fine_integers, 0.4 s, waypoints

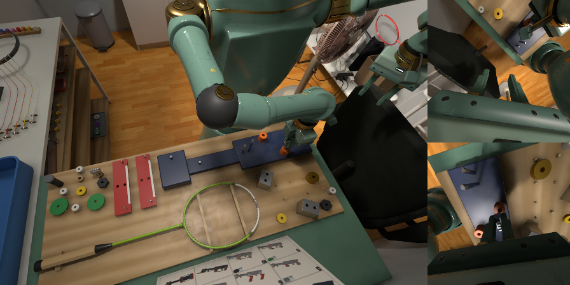R 395 35 105, 1 -1 -100, 100 -1 1, 13. L 402 218 303, 0 1 -100, -87 -50 -1, 42. Base. Camera 658 -339 733, -46 16 -87, 28 96 3
39461,3461,10549,22265,21991,33,1287,40179,21807,30281,-27146,15639,52,4226,0,0,0

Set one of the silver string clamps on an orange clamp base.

39922,3238,10257,22312,21959,144,0,40239,21826,30245,-27148,15639,58,4226,4,-14,-3
